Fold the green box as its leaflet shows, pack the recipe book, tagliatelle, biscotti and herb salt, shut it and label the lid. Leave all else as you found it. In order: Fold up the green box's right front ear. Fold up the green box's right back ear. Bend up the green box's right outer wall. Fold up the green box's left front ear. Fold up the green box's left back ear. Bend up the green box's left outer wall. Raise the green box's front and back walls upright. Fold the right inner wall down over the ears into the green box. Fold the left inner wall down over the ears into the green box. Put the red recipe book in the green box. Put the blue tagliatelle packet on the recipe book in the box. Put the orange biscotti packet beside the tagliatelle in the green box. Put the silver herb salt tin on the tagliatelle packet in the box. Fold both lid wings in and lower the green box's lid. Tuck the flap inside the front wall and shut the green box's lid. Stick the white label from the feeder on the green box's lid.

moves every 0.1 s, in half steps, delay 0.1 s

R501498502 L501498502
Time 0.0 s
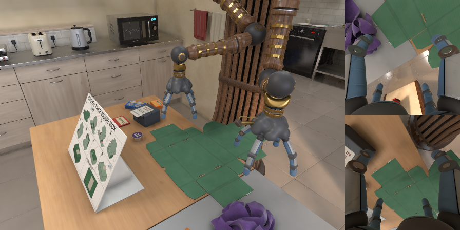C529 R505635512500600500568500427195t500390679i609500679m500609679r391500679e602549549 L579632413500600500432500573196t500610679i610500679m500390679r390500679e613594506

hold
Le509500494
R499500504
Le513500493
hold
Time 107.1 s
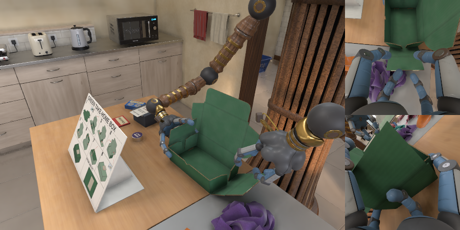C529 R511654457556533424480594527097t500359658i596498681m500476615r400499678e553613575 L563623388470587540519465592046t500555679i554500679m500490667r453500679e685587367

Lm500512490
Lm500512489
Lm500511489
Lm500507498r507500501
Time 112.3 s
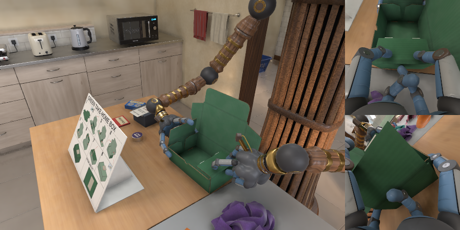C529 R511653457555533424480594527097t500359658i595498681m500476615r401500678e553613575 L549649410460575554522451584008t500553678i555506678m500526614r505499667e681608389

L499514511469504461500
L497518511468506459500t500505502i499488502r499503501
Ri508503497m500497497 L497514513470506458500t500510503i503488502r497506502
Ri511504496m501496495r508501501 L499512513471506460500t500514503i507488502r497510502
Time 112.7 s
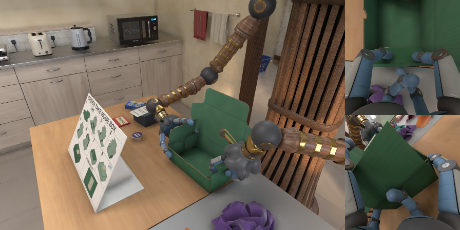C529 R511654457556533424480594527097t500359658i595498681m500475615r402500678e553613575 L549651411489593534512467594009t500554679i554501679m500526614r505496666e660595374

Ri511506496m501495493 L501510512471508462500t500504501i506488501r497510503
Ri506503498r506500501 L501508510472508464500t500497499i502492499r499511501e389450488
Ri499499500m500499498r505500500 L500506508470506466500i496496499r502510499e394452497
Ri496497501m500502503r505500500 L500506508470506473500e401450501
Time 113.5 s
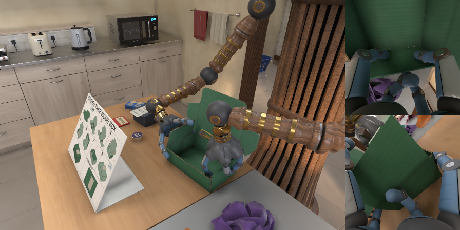C529 R511654457556533424481594527097t500359658i603499678m499475615r409500679e553613575 L549653412522597505513492599010t500555679i557501679m500526614r501499669e631580370

Ri484493504m500503504r508501500 L504504499t500487498i486506497r513497489
Ri483496503m501500499 Lt500493505i495498502r513502489
Lt500498506i502494504r511505491
Lt500501504i498498502r510506492
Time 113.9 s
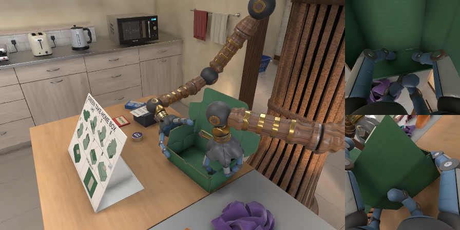C529 R511654457555533423481594527099t500359658i600496679m499478618r408500678e553614576 L549653413523597505512492599003t500548681i546506679m500526614r504494667e630580370

Lt500500501i494500500
Lt500498500r509505493
hold
hold
hold
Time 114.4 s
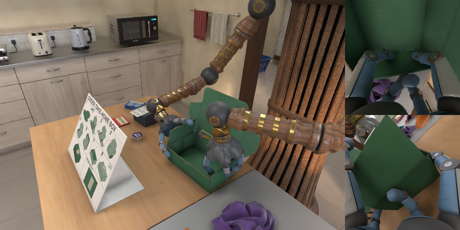C529 R511654457554533423481594527098t500359658i599496679m499477616r407500678e554614576 L549653412522597505512492599004t500550683i546505681m500526614r504495667e630580370

hold
Lt500484500i493495502r507508493
Lt500485500i493494502r510510491
Lr512510489
Lt500491498
Lr513510488
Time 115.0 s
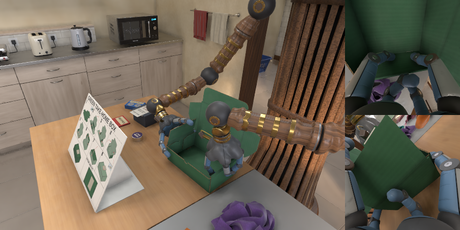C529 R511654457554533423481594527098t500359658i599496679m499477616r408500678e554614576 L549653412522597505512492599000t500544686i543501683m500526614r504495667e630580370

Li497497499
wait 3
Lt500475492i491498500r509507491
Lt500474492r512510489
Lt500476492r513510488
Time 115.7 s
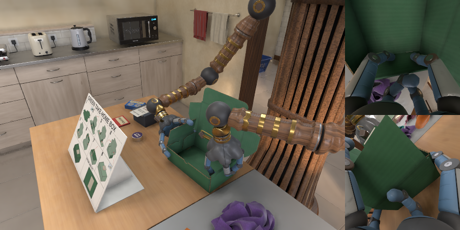C529 R511654457554533423481594527098t500359658i599496679m499477616r408500678e554614576 L549653412522597505512492599000t500543685i543501683m500526614r504495666e631580370

Lt500482494i494498500r513510489
Li494497499
Lt500484495
hold
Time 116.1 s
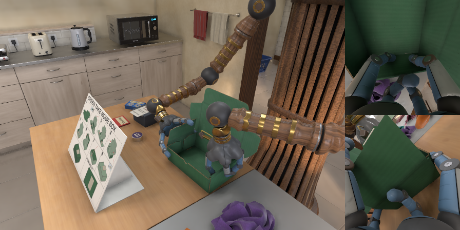C529 R511654457554533423481594527098t500359658i599496679m499477616r408500678e554614576 L549653412522597505511492599000t500537685i540500685m500526614r505492665e631580370

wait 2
L502508499489504490500e461474502
L502514501479506485500e435456503
L502522499482506488500e448468508
L505532497490506492500r509510492
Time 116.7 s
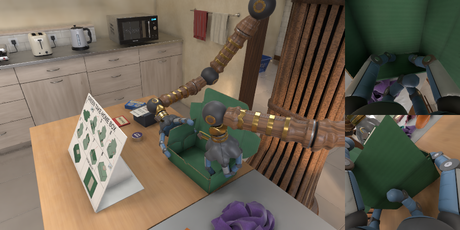C529 R511654457554533423481594527098t500359658i599497679m500477616r408500678e554614576 L549653412527596499512497599000t500537685i540500684m500526614r504490666e624575370

L507540496493504496500r513510489
L509548494r513510489
L511552493m502497507r513510489
L511554495493504496500m503496514
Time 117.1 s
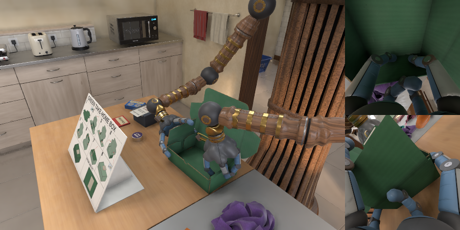C529 R511654457555533423481594527098t500359658i599497679m500477616r408500678e553613575 L549656412529596497513499599000t500536684i537502684m499529603r502489665e622575371

L513552494m505496514
R501500498500500500500 L499502498500500500500
hold
Li495497499m500496514r510510494
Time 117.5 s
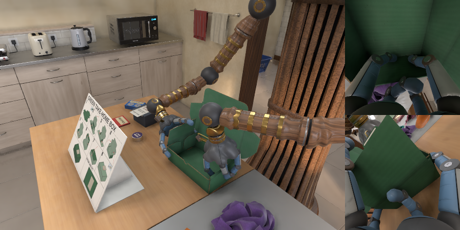C529 R511654457554533423482594527098t500359658i598497679m499477616r408500678e554614575 L548655412527596498512498599000t500534684i537501684m500528604r502489665e623575371

R504494501 Lm499496514r511510492
Lm498496514r512510491
L506508500t500482495i496499497m498496513r513510489
Lt500483497i490499499m498496514
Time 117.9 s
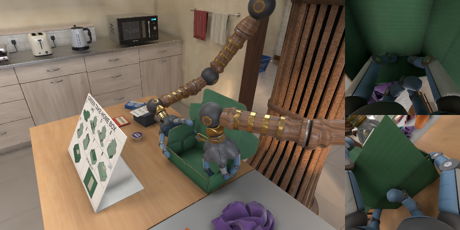C529 R511654457554533422482594527098t500359658i598496679m500477616r408500678e554614576 L548655412527596498512499599000t500533684i537501684m500528606r502489666e623575371

hold
Lt500479493m499496514r513511489
Lt500472487i492499498m500495514r513511490
Lt500471486m501495514
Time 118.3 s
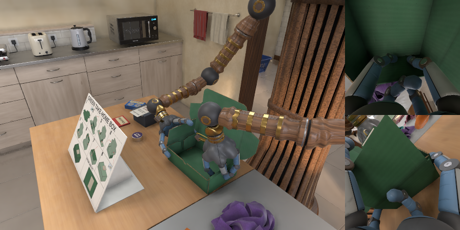C529 R511654457554533422482594527098t500359658i598496679m500477616r408500678e554614576 L548655412528596498512498599000t500530685i534501685m499528609r501487667e622575371

Lt500471486m502495514r513511489
hold
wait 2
Lt500504499i486499495m501497506
Lt500507499m502495509r513511490
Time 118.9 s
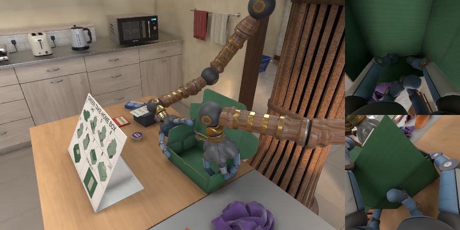C529 R511654457554533422482594527098t500359658i597496679m499477616r408500678e554614576 L548655412528596498511498599000t500529685i533501685m499528610r501487667e623575371

Lt500508498i486498496m502495511
Li487496496m503495513
Lt500499500i487495496
Lt500495501m503496514
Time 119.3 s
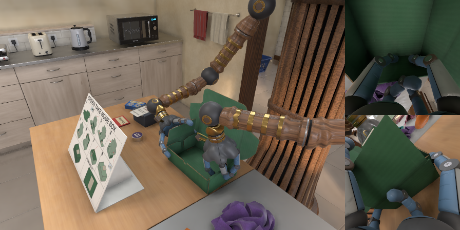C529 R511654457554533423482594527098t500359658i598496679m500477616r408500678e554614576 L548655412527596497513500599000t500537683i533503685m500528607r502488667e623575371

hold
hold
Lt500494500m500496508
Lt500491499m500495511
Lt500488498m499495511r513510490
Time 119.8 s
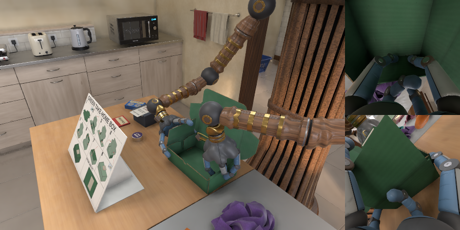C529 R511654457554533422482594527098t500359658i598496679m500477616r408500678e554614576 L548655412527596497513500599000t500534685i532503685m500528608r502488667e623575371

Lt500486496m500495513
Lt500485494m500495514r513511489
L507514496496504493500t500486493i488497496m501495514
L508518492492508492500
